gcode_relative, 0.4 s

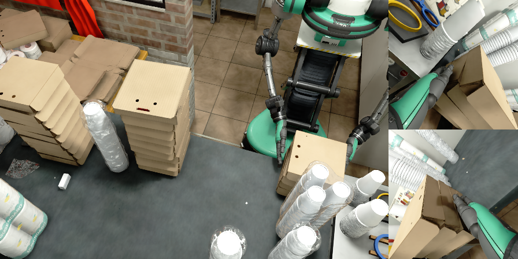R 531 -24 93, 34 93 -14, 84 -37 -41, 30, tips 56 104 74, 27 143 97, 4 154 102, -18 143 101, -40 122 86. L 531 88 93, 36 -92 -13, -83 -38 41, 30, tips 55 -104 75, 27 -143 97, 4 -153 102, -17 -145 98, -40 -123 85. Base. Camera 1267 -207 1192, -52 -20 -83, -33 94 -2

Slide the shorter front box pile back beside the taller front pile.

T1 G91 G1 X-1.6 Y17.1 Z1.3 A0.0 B0.0 C0.0 S29.8
T1 M100 (middle) -0.2 -1.4 1.1
T1 M100 (ring) -0.4 1.1 -1.0
T2 G91 G1 X0.0 Y-16.1 Z-0.2 A0.0 B0.0 C0.0 S29.3
